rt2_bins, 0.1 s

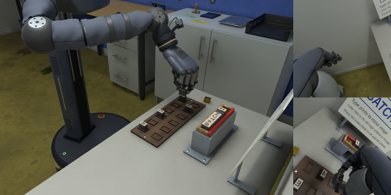R 596 -262 99, 0 0 -100, 96 -26 0, 8, tips 15 30 124, 16 61 125, 6 44 68, -10 40 60, -21 40 54. L 544 4 316, 0 0 -100, -100 0 0, 96, tips 15 12 123, 21 -106 124, 4 -106 125, -13 -107 122, -28 -104 102. Base. Camera 748 -896 481, -34 77 -54, 91 40 0

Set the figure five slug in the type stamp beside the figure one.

0 145 123 134 128 128 126 255 128 128 128 128 128 128 128 128 127 128 128 127 128 128 127 128 128 128 128 128 128 0 128 128 128 128 128 128 128 128 128 128 128 128 128 128 128 128 128 128
